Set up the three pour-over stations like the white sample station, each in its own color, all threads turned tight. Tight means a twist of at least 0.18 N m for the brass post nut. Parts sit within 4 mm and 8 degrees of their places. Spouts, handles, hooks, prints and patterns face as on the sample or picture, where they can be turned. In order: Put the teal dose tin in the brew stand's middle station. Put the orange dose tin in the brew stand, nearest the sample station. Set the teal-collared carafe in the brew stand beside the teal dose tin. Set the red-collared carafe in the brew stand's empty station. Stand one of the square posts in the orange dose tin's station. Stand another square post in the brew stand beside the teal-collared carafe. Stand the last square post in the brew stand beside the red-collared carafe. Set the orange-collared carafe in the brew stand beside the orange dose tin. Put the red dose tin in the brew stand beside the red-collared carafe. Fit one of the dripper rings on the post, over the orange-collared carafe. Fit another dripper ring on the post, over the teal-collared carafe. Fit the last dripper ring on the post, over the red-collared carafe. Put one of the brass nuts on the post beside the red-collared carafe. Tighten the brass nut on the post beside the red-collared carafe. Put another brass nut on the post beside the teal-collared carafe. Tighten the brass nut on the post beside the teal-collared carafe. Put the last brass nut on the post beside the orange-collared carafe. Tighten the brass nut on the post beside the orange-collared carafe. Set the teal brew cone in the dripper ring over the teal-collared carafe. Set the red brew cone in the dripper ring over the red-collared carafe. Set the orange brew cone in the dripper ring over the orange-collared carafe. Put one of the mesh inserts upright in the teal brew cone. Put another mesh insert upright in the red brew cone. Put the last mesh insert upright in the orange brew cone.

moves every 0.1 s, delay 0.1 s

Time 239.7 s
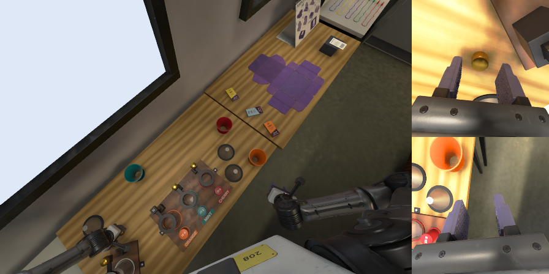C569 R579686261523583550591500458040e641614253 L389735209500600500448500415052e372612187 E480569

L499515500
L500510500
L500505500
hold
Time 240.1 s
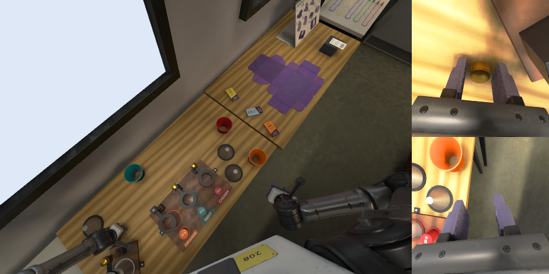C569 R579686261523583550591500458040e641614253 L389740209500600500448500415040e374616189 E480569

hold
L500500499500499500460
hold
hold
hold
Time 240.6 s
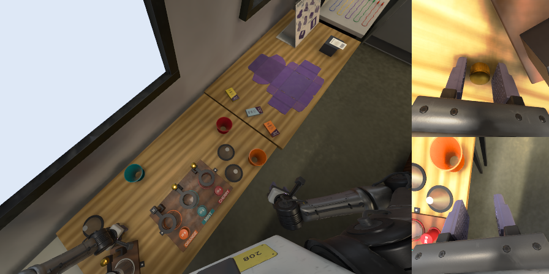C569 R579686261523583550591500458040e641614253 L389740209500600500448500414037e374616189 E480569

hold
hold
hold
hold
L500494500
